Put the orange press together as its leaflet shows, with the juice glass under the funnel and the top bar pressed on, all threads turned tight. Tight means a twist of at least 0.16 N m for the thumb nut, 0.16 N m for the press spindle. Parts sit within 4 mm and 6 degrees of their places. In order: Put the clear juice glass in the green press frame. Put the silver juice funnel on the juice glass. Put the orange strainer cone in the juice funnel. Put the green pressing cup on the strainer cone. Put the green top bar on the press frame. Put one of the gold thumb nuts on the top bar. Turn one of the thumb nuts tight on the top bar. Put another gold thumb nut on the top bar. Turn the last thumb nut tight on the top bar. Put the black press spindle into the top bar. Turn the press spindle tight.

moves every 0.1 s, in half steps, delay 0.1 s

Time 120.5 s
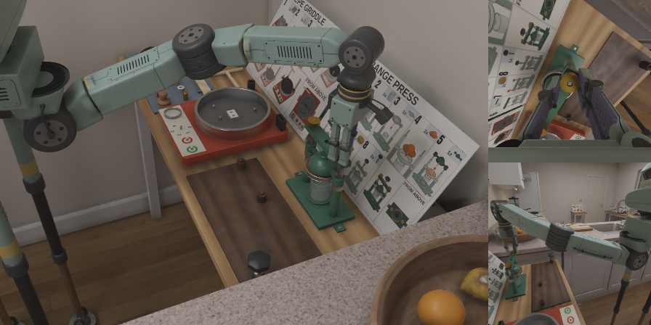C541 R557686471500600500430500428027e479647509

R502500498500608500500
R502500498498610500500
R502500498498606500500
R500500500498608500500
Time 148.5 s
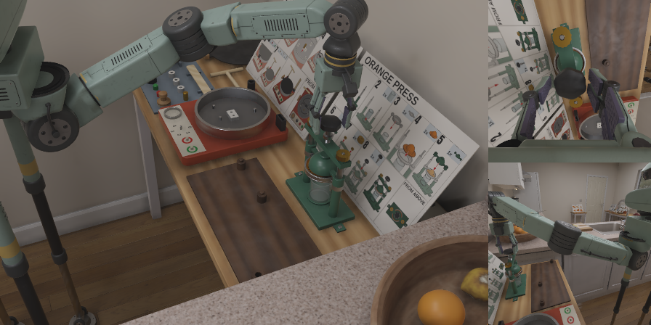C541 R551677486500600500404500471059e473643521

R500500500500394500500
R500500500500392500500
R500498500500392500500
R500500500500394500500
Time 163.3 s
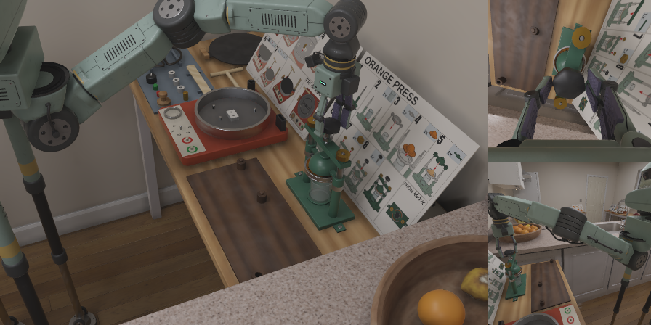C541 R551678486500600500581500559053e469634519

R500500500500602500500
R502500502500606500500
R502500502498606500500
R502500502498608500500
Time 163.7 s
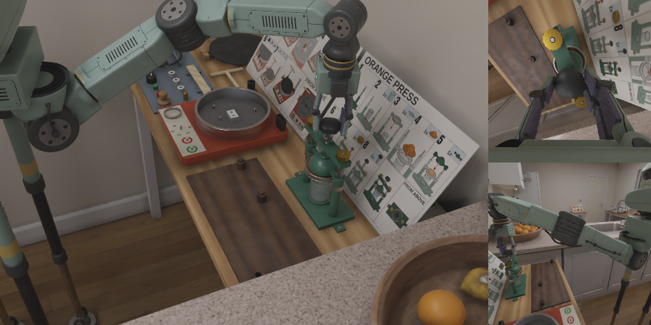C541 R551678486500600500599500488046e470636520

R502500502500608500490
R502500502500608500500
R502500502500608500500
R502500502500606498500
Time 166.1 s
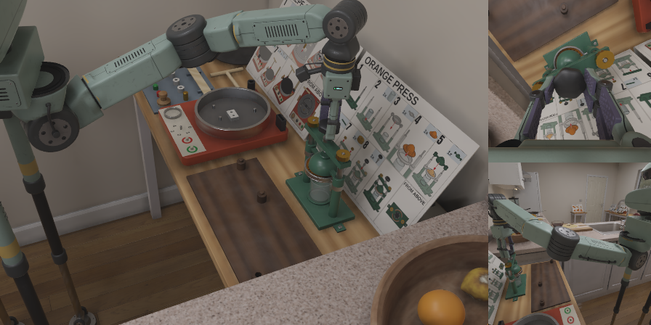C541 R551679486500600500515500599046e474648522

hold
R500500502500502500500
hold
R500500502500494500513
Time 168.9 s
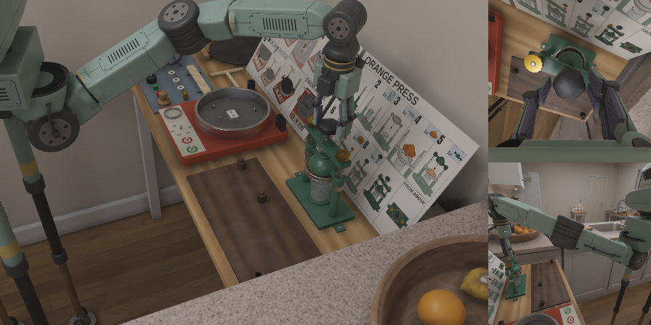C541 R551679486500600500577500437059e471639521

R500500500500394500500
R500498500500394500500
R500500500500394500500
R500500500500396500500
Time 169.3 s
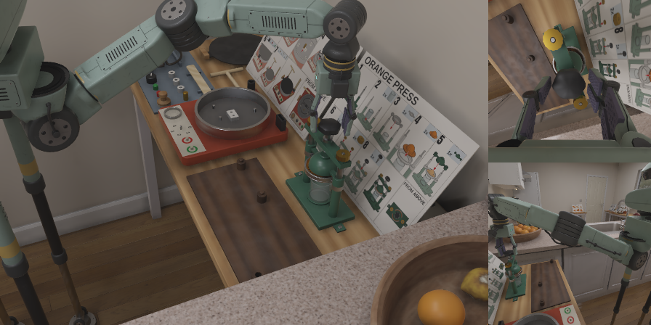C541 R551679486500600500599500511059e470636520

R500500500500406500500
R500500500500424500481
R500500500500484500500
R500500500500548500500
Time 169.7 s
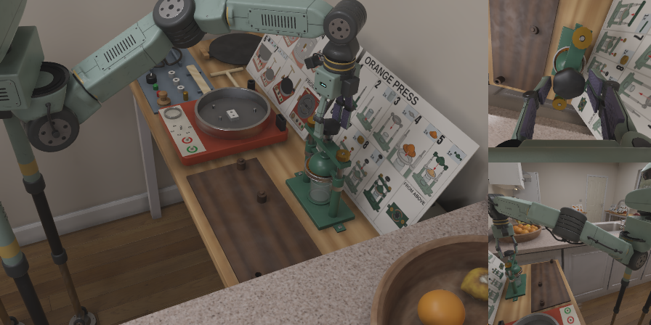C541 R551679486500600500575500566057e469634519

R500500500498586500500
R500500502500602500500
R500500502500604500500
R502500502500608500500
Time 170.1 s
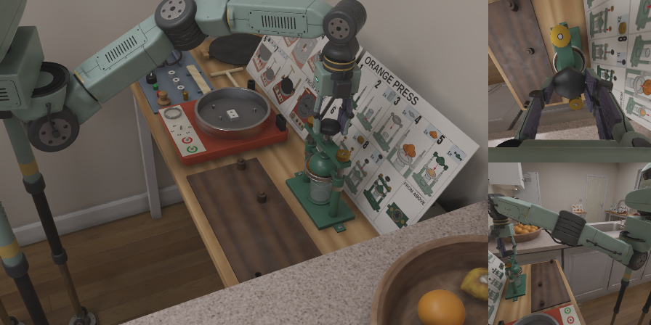C541 R551679486500600500600500508046e469636520

R502500502500608500500
R502500502500608500490
R502500502500608500500
R502500502500606500500
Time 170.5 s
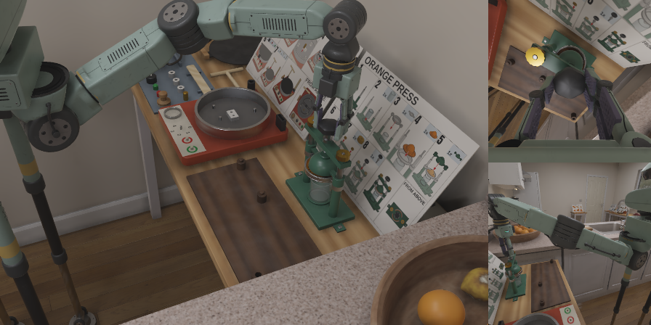C541 R551679486500600500575500434046e470639521

R502500502500608500500
R502500502500606500500
R504500502500606500500
R504500502500606500500
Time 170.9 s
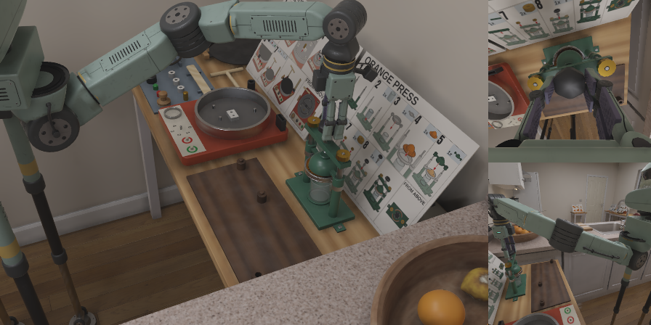C541 R551679486500600500506500400046e471641522

R504500500498606500500
R504500500498604500500
R504500500498608498500
R502500500498606498500
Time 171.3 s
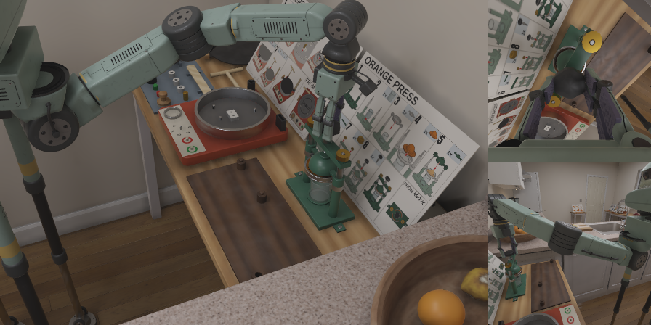C541 R551679486500600501432500426046e472643522

R502500500498604500500
R502500500498606500500
R502500500498608500500
R502500500498606500500
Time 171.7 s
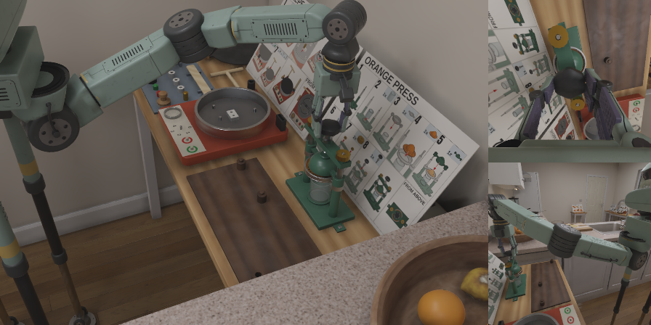C541 R551679486500600500400500497046e473645523

R502500498498604500500
R502500498500604500500
R502500500500588500500
R500500500500570500500
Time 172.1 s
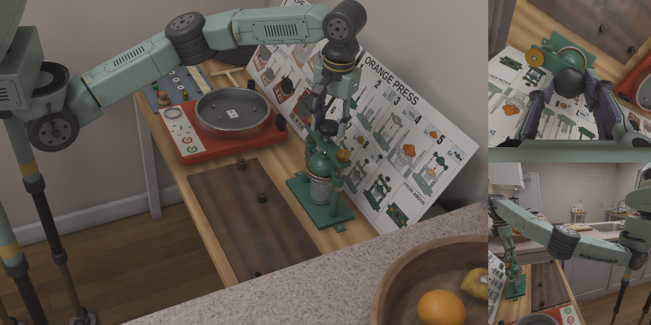C541 R551679486500600500426500567046e473647523

R500500500500556500500
R500500500500546500500
R500500500500528500500
hold
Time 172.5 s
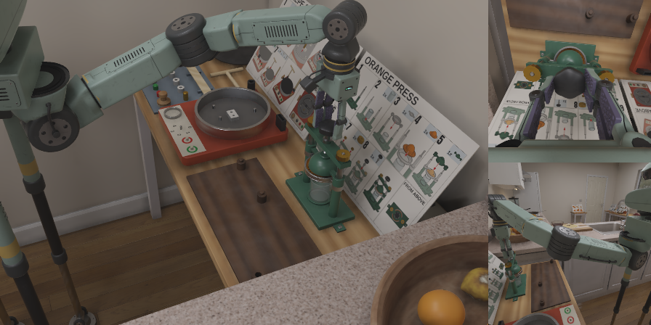C541 R551680486500600500456500590046e474648523

hold
R500500500500502500516
hold
hold
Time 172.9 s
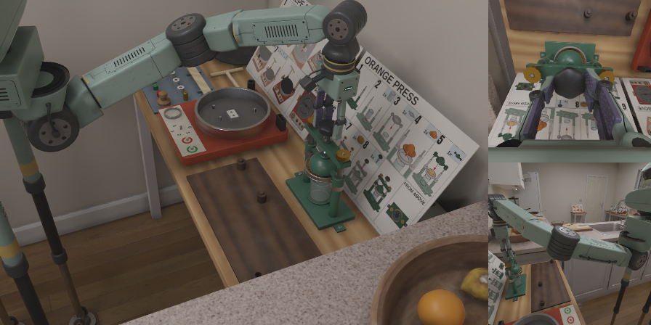C541 R551680486500600500457500590047e474648523

hold
hold
hold
hold
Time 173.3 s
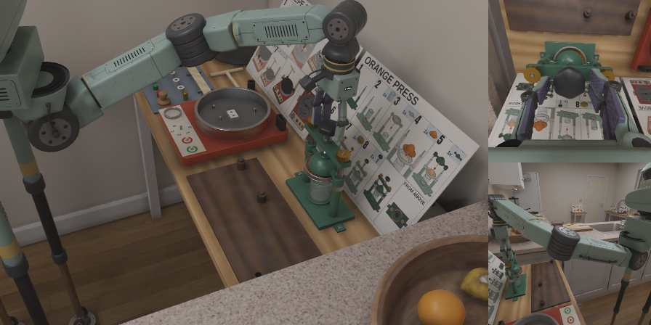C541 R551680486500600500458500591062e474648523

hold
R500488500
R498474500500500500518
R492462498500498498500
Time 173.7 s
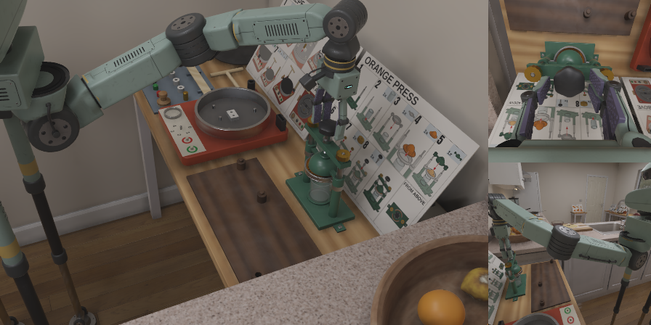C541 R551678486500600500458500591062e474647522

R486454499500494492500
R476462501497488484500
R468476502495484478500
R462488502493482476500
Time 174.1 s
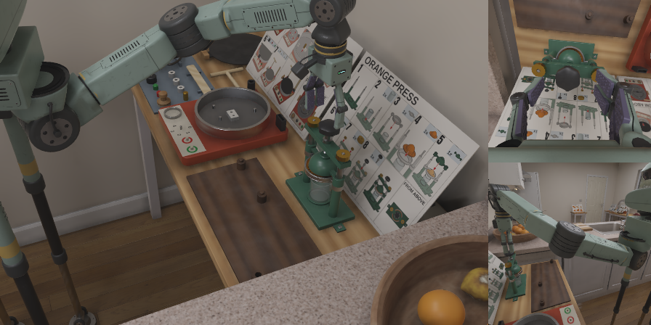C541 R547670486509600499452505588080e470643526

R458494500493480474500
R456498498492478472500
R456498500493480474500
R456500500493480474500
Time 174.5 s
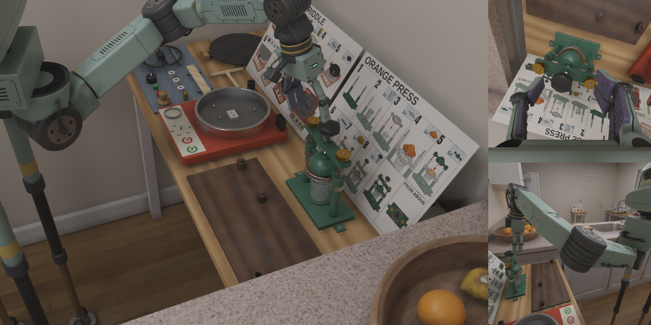C541 R538668486529596497442520579080e459643542

R454498501493480474500
R456498500493480474500
R460498500495482476500
R470500500495486482500
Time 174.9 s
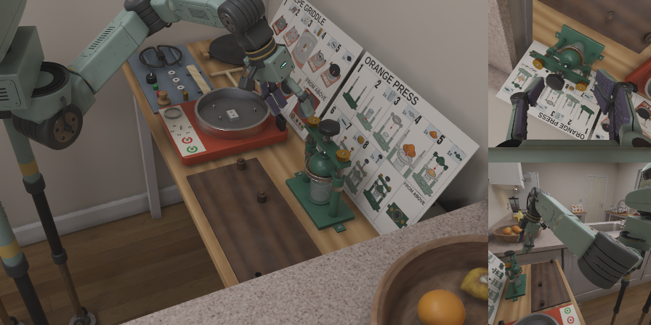C541 R529668486548588498437536569080e447643553

R482500501497492490500
R492500500498496496500
hold
hold
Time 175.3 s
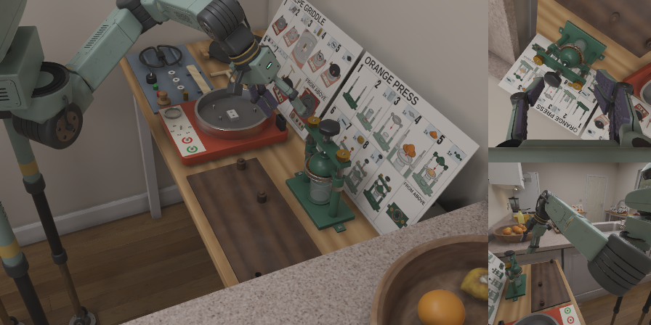C541 R525668486555584500436542564080e441643557

hold
hold
hold
hold
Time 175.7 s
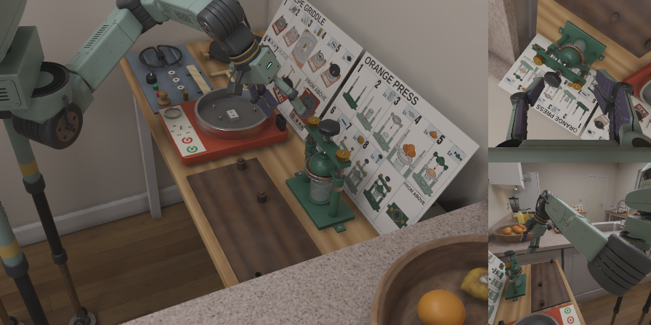C541 R525668486554584500436542564080e441643557

hold
hold
hold
hold
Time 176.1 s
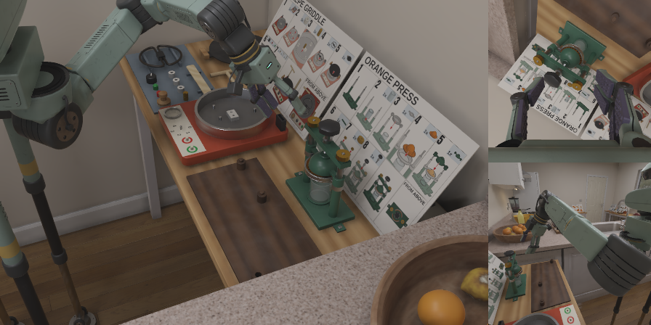C541 R525668486554584500436542564080e442643557

hold
hold
hold
hold
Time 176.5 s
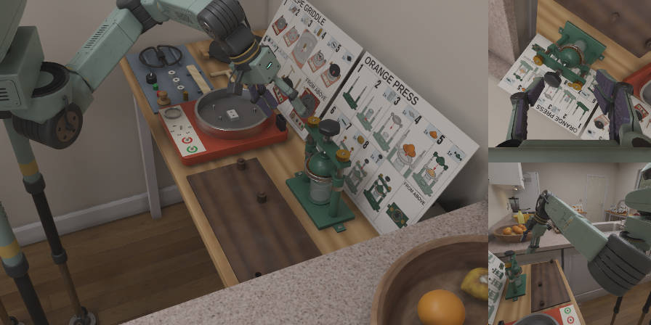C541 R525668486554584500436542564080e442643557

hold
hold
hold
hold
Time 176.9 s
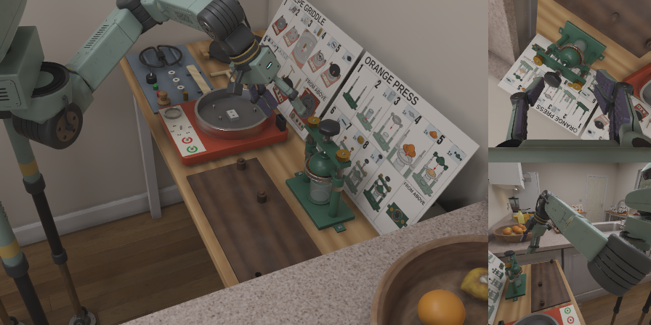C541 R525668486554584500436542564080e442643557

done
